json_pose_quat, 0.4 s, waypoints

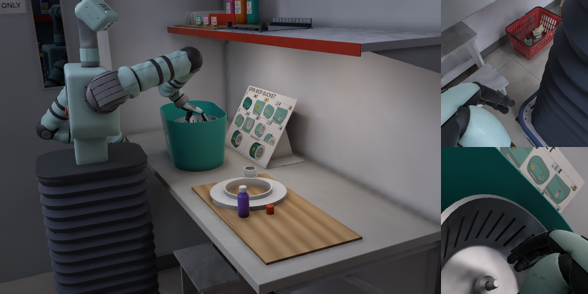R 409 88 1015, 0 -1 -100, 94 -33 1, 44, tips 12 10 105, 20 68 105, 5 67 105. L 88 244 770, -54 -35 -77, -84 22 49, 81, tips 13 10 103, 18 -89 104, 3 -90 105. Base. Camera -94 -1700 1501, 30 91 -29, 94 -33 -5
{"right": {"position": [0.409, 0.088, 1.015], "rotation": [0.004, 0.817, 0.577, 0.000], "gripper": 0.044, "thumb": [0.012, 0.010, 0.105], "index": [0.020, 0.068, 0.105], "middle": [0.005, 0.067, 0.105]}, "left": {"position": [0.088, 0.244, 0.770], "rotation": [0.338, 0.623, -0.704, -0.048], "gripper": 0.081, "thumb": [0.013, 0.010, 0.103], "index": [0.018, -0.089, 0.104], "middle": [0.003, -0.090, 0.105]}, "base": [0.000, 0.000, 0.000]}

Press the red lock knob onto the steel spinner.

{"right": {"position": [0.412, 0.049, 1.094], "rotation": [0.004, 0.814, 0.581, -0.001], "gripper": 0.046, "thumb": [0.013, 0.010, 0.105], "index": [0.020, 0.069, 0.105], "middle": [0.005, 0.068, 0.106]}, "left": {"position": [0.087, 0.244, 0.770]}}
